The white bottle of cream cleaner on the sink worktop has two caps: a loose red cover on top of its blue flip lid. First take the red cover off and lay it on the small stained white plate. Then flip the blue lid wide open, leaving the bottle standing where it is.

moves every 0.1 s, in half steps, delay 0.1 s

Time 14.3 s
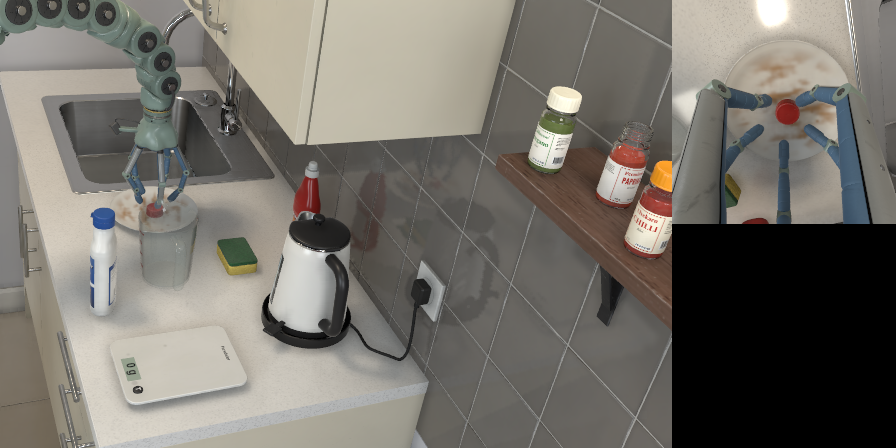C532 R436757676501600501577499564058t500465691i533489692m521528692r479529692l467489692e407647649

R493410451
R493414441
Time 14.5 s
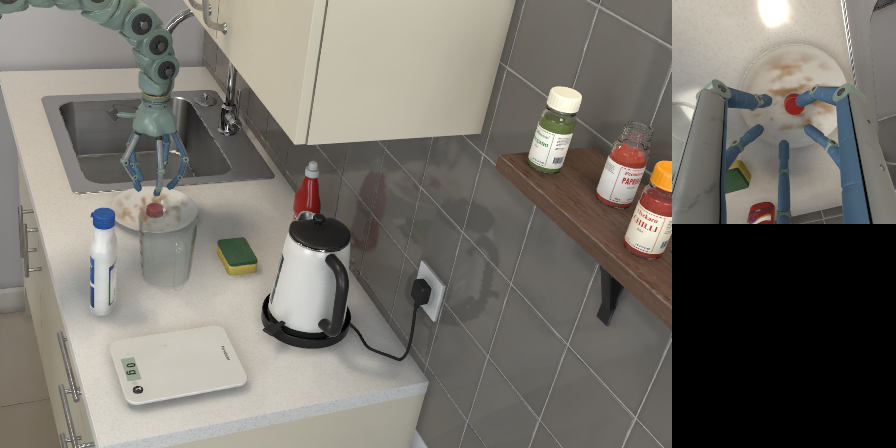C532 R435747672501600501577498564058t500465691i533489692m521528692r479529692l467489692e403637647

R491420431
R490426426
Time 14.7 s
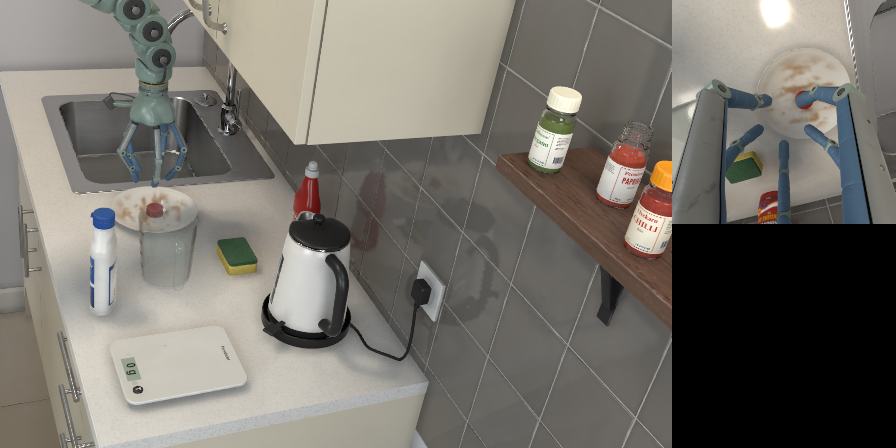C532 R435738665501600502577498564058t500465691i533489692m521528692r479529692l467489692e400628645

R490432423
R489440417
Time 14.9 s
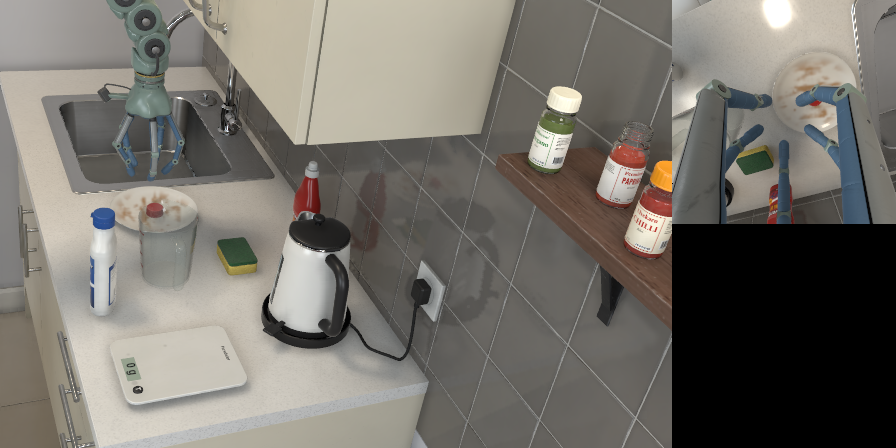C532 R434731657501600501577498564058t500465691i533489692m521528692r479529692l467489692e397619643

R489444414
R490448410
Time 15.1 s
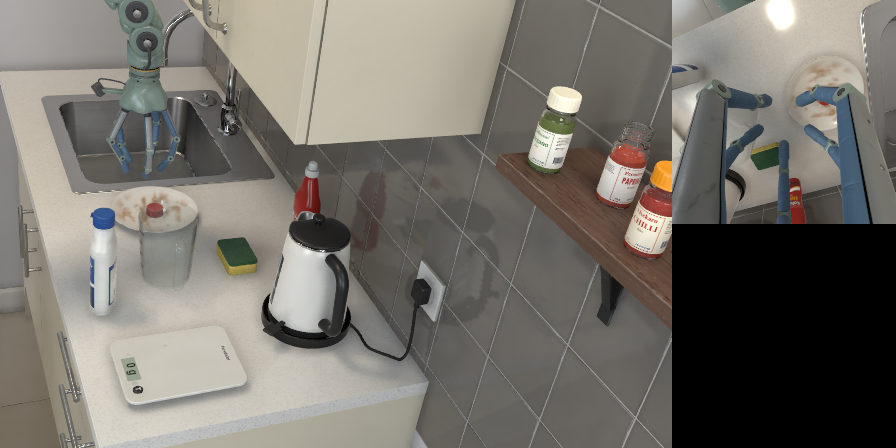C532 R432725648501600502577498564058t500465691i533489692m521528692r479529692l467489692e394613639

R488454406496500502500
R491458406
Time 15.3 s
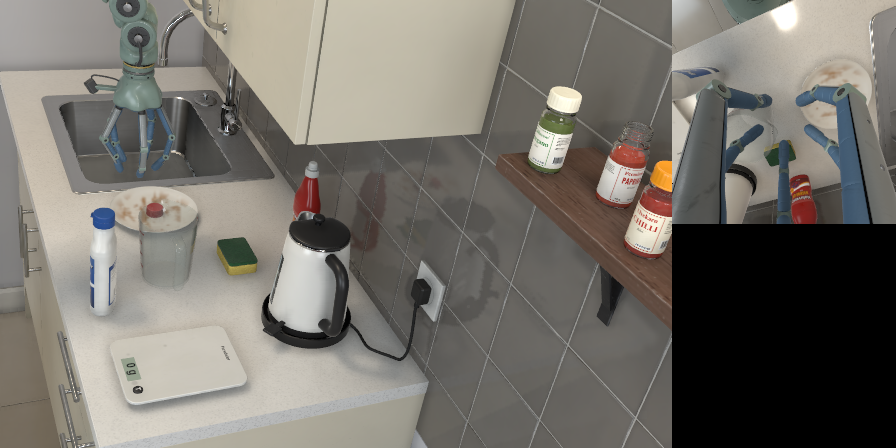C532 R431719639501600502577499564058t500465691i533489692m521528692r479529692l467489692e393607633

R490464403
R490468400
